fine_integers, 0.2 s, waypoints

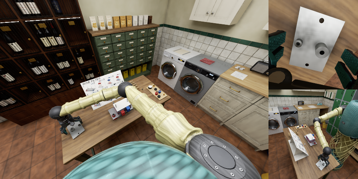R 621 322 49, 0 0 -100, -41 91 0, 112. Base. Camera 126 -31 812, 66 -27 -70, -38 -92 0
62059,32192,4861,-6642,30662,12,11157,0,0,0

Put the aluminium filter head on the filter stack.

62077,32187,2741,-6646,30659,16,11200,5,-1,-2
